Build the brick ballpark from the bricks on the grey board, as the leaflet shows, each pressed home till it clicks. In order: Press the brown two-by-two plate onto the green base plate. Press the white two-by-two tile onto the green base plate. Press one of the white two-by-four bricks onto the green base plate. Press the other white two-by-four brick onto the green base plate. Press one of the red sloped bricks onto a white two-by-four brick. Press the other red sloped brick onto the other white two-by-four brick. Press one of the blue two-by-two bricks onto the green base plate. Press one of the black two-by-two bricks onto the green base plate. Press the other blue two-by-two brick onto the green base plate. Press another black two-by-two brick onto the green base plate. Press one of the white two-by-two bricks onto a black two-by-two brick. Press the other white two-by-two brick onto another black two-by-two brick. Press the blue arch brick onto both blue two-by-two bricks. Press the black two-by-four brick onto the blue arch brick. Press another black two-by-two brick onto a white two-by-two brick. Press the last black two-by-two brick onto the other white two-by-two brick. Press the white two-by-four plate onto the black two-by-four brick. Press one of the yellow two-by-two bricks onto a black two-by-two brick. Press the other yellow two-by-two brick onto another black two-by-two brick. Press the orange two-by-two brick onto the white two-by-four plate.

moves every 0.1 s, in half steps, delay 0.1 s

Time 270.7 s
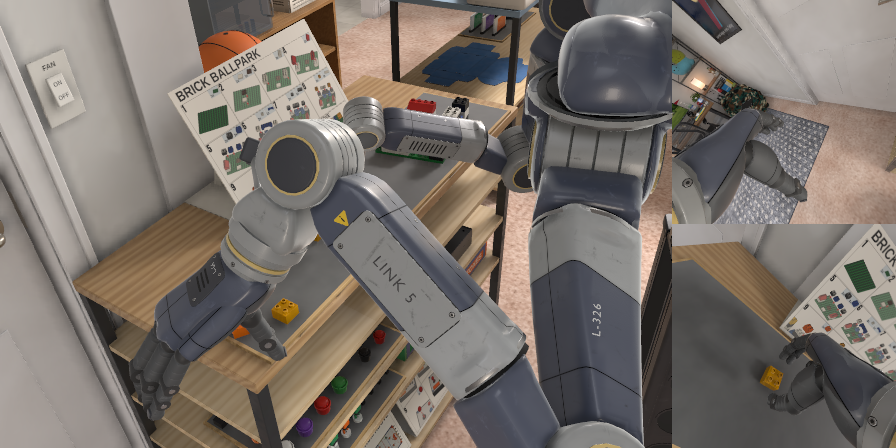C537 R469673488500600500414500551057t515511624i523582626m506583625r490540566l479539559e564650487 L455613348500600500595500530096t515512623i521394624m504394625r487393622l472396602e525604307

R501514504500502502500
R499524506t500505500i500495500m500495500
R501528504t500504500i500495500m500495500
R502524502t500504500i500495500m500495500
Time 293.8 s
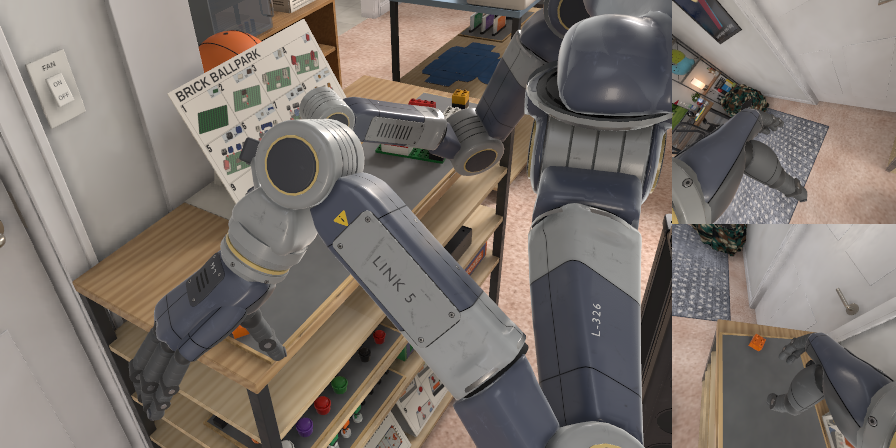C537 R454660446500600500405500467057t515511624i524582626m506583625r490540566l479539559e542642490 L455613348499600500595500530096t515512623i521394624m504394625r487393622l472396602e525604307

R441528427498492502500
R452534439
R466538456e469480478
R481536478
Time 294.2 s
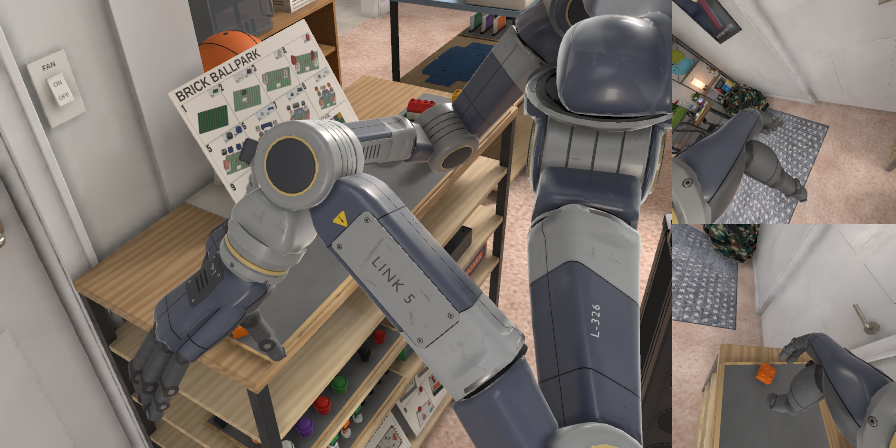C537 R442667431500600500407500462057t515511624i524582626m506583625r490540566l479539559e530635484 L455613348500600500595500531096t515512623i521394624m504394625r487393622l472396602e525604307

R493530495
R500516502
R503504503
R503500503500500500500
